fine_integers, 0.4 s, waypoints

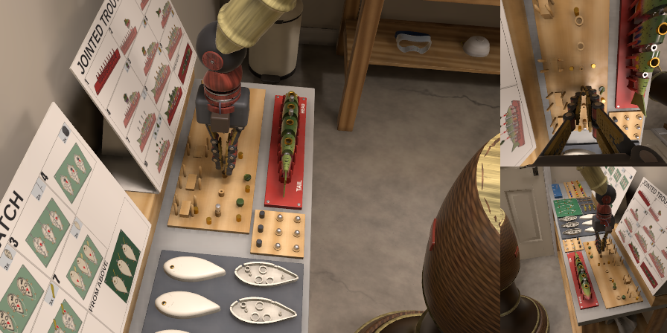R 625 -25 63, 0 0 -100, -98 -19 0, 8. Base. Camera 397 633 852, 17 -63 -76, -96 -28 2
62494,-2479,6339,24161,-19995,-19,809,0,0,0

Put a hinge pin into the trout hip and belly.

58179,-6670,11518,24195,-20030,-117,9,-1,5,3
